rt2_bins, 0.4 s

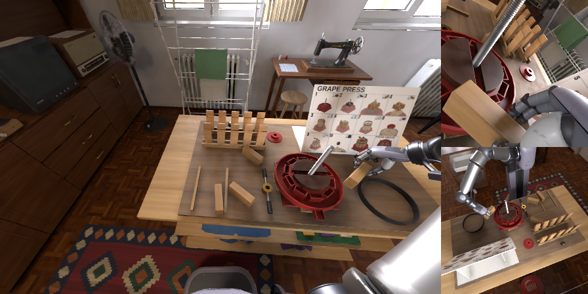R 417 -489 146, -8 12 -99, 81 59 0, 23, tips 13 22 104, 20 57 105, 5 57 105, -8 36 47. Base. Head -1 48. Camera 129 -4 584, 67 -1 -74, -1 -100 0

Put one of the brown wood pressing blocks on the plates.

0 146 174 132 127 128 228 230 128 128 128 128 128 128 128 128 128 128 128 128 128 128 128 128 128
